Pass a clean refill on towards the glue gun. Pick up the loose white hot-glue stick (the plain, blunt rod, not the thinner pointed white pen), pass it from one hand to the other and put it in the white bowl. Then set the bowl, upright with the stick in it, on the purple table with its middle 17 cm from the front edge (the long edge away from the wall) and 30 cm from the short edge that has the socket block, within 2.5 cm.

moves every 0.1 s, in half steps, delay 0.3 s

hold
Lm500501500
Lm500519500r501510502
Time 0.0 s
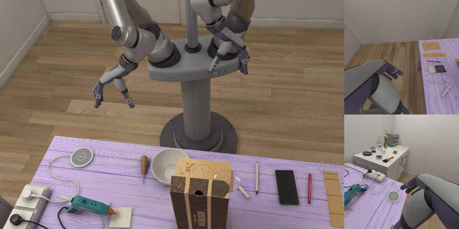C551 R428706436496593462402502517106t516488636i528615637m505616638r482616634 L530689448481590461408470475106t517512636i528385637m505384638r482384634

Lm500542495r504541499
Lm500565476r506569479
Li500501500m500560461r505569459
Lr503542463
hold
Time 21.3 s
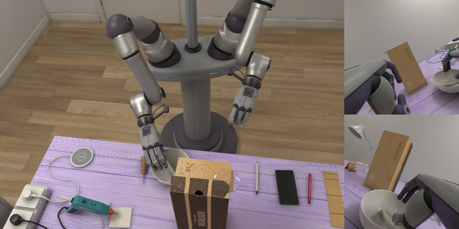C551 R466756403529581449498447415036t516525637i525577638m505578638r486578634 L532730420467585459522549584009t517471613i525427614m506464599r489470588

R520460519498526514500
R529470526498528516500
R538482533498530518500
R546496538498530518500
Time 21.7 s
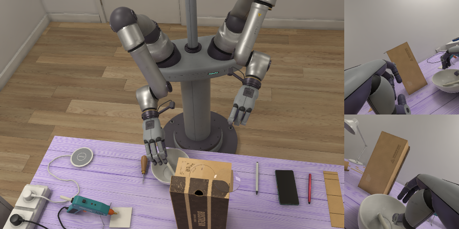C551 R467750405518582445491446416036t516525637i525577638m505578638r486578634 L532730420467585459522549584009t517471613i525427614m505464599r489470588

R551506541498530516500
R548510538498530516500
R538524531500526514500
R526544519501518510500
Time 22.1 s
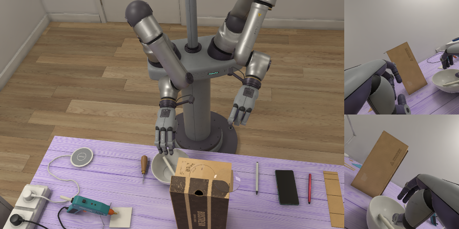C551 R475747413496581442479442421036t516525637i525577638m506578638r486578634 L532730420467585459522549584009t517471613i525427614m505464599r489470588

R511556505499510506500
R503554494
R497544490
R494534487
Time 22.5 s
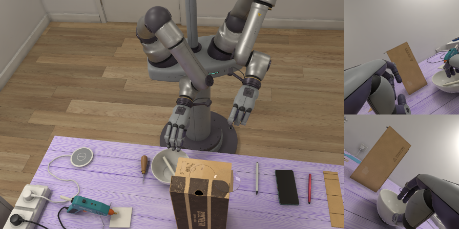C551 R481753418479580444472440425036t516525637i525577638m505578638r486578634 L532730420467585459522549584009t517471613i525427614m505464599r489470588

R495522489
hold
hold
hold
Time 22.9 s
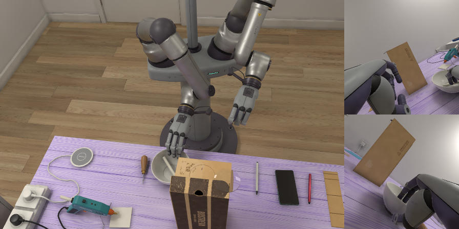C551 R481762416478580444471440426036t516525637i525577638m506578638r486578634 L532730420467585459522549584009t517471613i525427614m505464599r489470588

Rt500507500i499494500m500494500r501494499
hold
Rt500507500i499494500m500494500r501494500
Rt500505500i499494500m500494500r500495500
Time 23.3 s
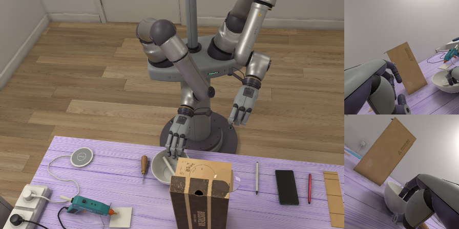C551 R481763416478580444471440426036t516525637i525577638m506578638r486578634 L532730420467585459522549584009t517471613i525427614m505464599r489470588

Rt500505500i499494500m500494500r500496500
Rt500505500i499494500m500494500r500495500
Rt500505500i499494500m500494500r500495500
Rt500501500i499494500m500494500r500495500
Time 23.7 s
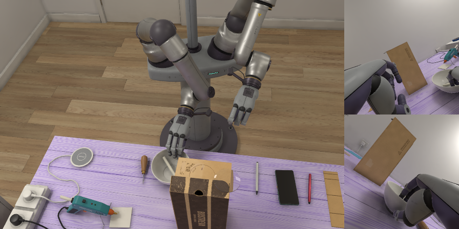C551 R481763416478580444471440426021t517533637i524570638m506571638r486571634 L532730420467585459522549584009t517471613i525427614m506464599r489470588

Ri499494499m500494499r500495500
Ri499494499m500494499r500495500
Rt500503499i500498499m500499499r501494500
Rt501515495i499493497m500498498r500498499
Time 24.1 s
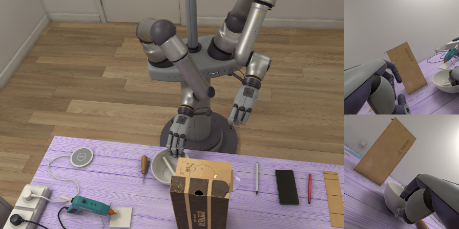C551 R481763416478580444471440426010t517537638i523562638m506563638r487565634 L532730420467585459522549584009t517471613i525427614m505464599r489470588

Rt503527490i499487494m500495497r500496498
Rt504534485i499482492m500492496r500494497
R500490500r500495498
R500474500t503531486m500494497
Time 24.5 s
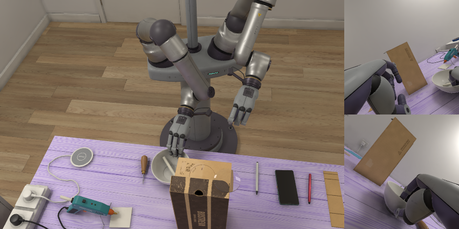C551 R481763416478580444472440426005t517538637i523559638m506559636r487562634 L532730420467585459522549584009t517471613i525427614m506464599r489470588

R498458502
R492444501t503530487i499482492r500495498
R470444500 L500500500
R436462500
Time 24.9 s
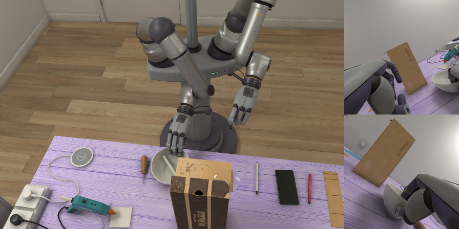C551 R481760416478580444472440425001t517540636i523559638m506557636r487561634 L532730419467585459522549584009t517471613i525427614m505464599r489470588

R409482501t501526488i498481491m500494497r500495498
R397492503
R397496503
R395498503
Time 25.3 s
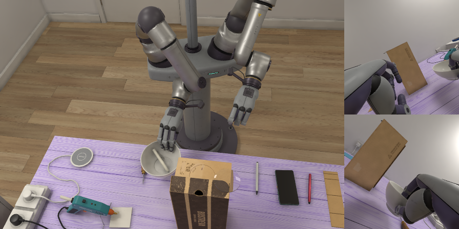C551 R470750416479580444471440425000t519543635i523559638m506557636r487560633 L532730419467585459522549584009t517471613i525427614m505464599r489470588

R393498503
R395498503
R393498503t499525489r500495498
R393498503
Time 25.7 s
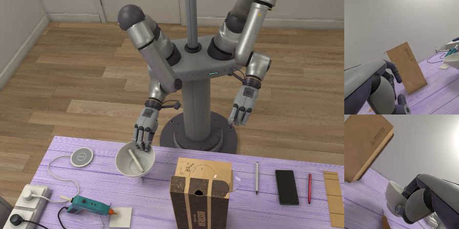C551 R447750416479580444471440425000t519543635i523558638m505556636r487560633 L532730419467585459522550584009t517471613i525427614m505464599r489470588

R407508503
R427526503
R455540503
R480548502
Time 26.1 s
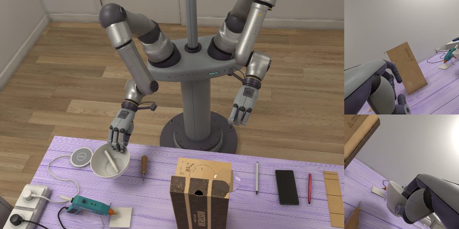C551 R424750417479580444472440425000t519543635i523558638m505556636r487559633 L532730419467585459522550584009t517471613i525427614m506464599r489470588

R496544501
R500530500
R500518500t498525489
hold
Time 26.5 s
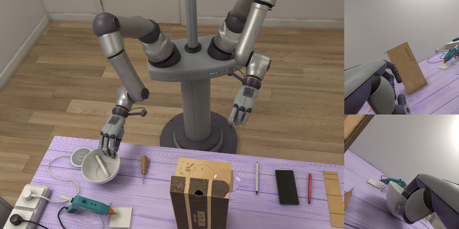C551 R416760417479580444472440425000t519543635i523558638m505556636r487559633 L532730419467585459522549584009t517471613i525427614m506464599r489470588

hold
hold
R500500500t498513495i499490496m500497498r500497499
Rt500501500i500499500m500501500r500499500
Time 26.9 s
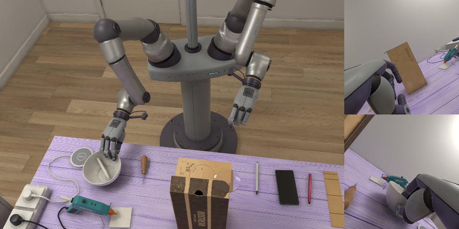C551 R416763417479580444471440425000t519543635i523558638m505556636r487559633 L532730419467585459522549584009t517471613i525427614m506464599r489470588

Rt500499500i500501500r500501500
R500498502500500500500t500499500i500502500m500502500r500502500
Rt500499500i500502500m500502500r500503500
Rt500498500i500503500m500503500r500503500
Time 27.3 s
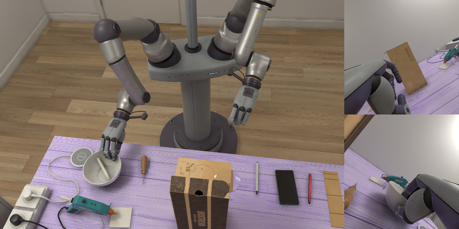C551 R416763417478580444472440425001t519541636i523559638m505557636r487560634 L532730419467585459522549584009t517471613i525427614m505464599r489470588

Rt499491500i501510500m500511501r499509500
Rt498483500i501515500m500513501r499515500
Rt497480500i501515500m500514501r499512500
Rt498487500m500512501r499510500
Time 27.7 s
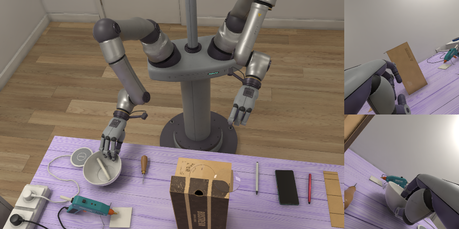C551 R416763417478580444472440425007t519538636i523562638m505560636r487563634 L532730419467585459522549584009t517471613i525427614m505464599r489470588

Rt500498500
Rt500503500
Rt500504500
hold
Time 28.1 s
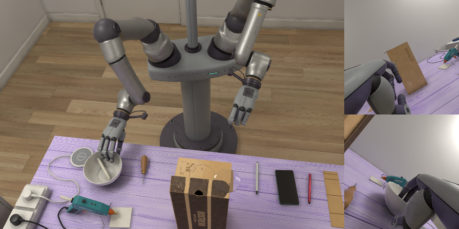C551 R416763417478580444472440425043t516519636i525578638m506577638r486578634 L532730419467585459522549584009t517471613i525427614m506464599r489470588

hold
hold
hold
hold
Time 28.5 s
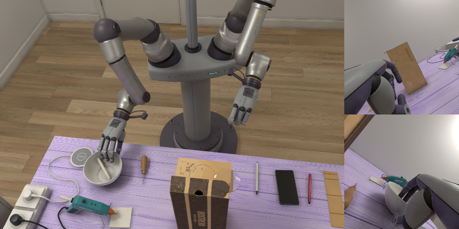C551 R416763417478580444472440425040t516523636i525579638m506579638r486580634 L532730419467585459522549584009t517471613i525427614m505464599r489470588

hold
R502500500
R502492502
R503478506
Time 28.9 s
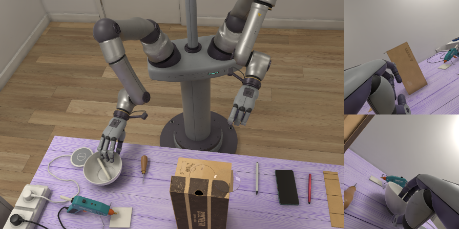C551 R416763417478580444472440425040t516523636i525579638m506579638r486580634 L532730419467585459522549584009t517471613i525427614m506464599r489470588

R504460513
R506444517
R509432523
R511422528502500498500
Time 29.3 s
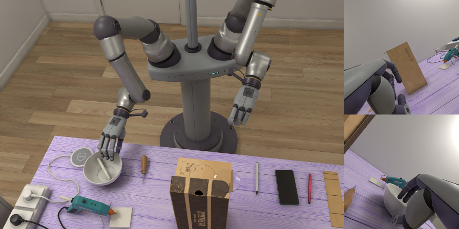C551 R416760418478580444472440425040t516523636i525579638m506579638r486580634 L532730419467585459522549584009t517471613i525427614m505464599r489470588

R514414532504500499500
R514416534504500499500
R512428530
R508448519502498498500
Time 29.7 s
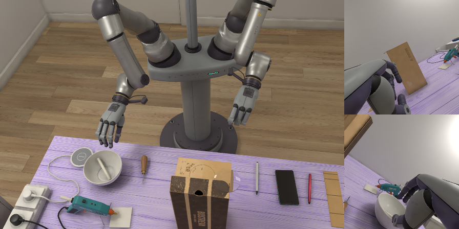C551 R418746423479580444471440425040t516523636i525579638m506579638r486580634 L532730419467585459522549584009t517471613i525427614m506464599r489470588

R505468511
R501488504
hold
hold
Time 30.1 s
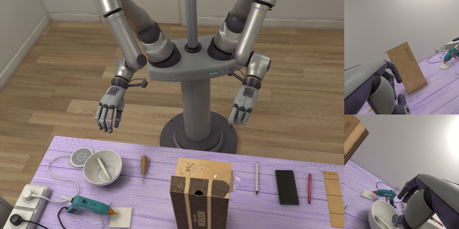C551 R421730430480582446471442424040t516523636i525579638m505579638r486580634 L532730420467585459522549584009t517471613i525427614m506464599r489470588

hold
hold
hold
hold
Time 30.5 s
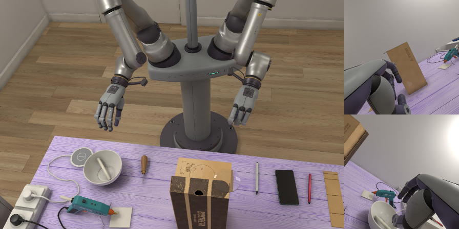C551 R421729430480582446471442424040t516523636i525579638m506579638r486580634 L532730419467585459522549584009t517471613i525427614m506464599r489470588

hold
hold
hold
hold
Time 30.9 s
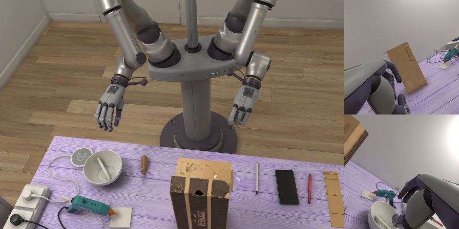C551 R421729430480582446471442424040t516523636i525579638m505579638r486580634 L532730419467585459522549584009t517471613i525427614m506464599r489470588

hold
hold
hold
hold
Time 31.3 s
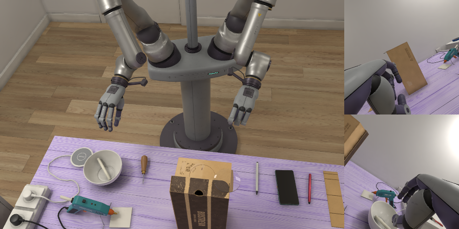C551 R421729430480582446471442424040t516523636i525579638m506579638r486580634 L532730419467585459522549584009t517471613i525427614m505464599r489470588

hold
hold
hold
hold
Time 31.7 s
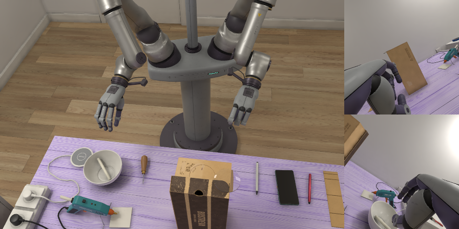C551 R421729430480582446471442424040t516523636i525579638m505579638r486580634 L532730419467585459522549584009t517471613i525427614m506464599r489470588

done
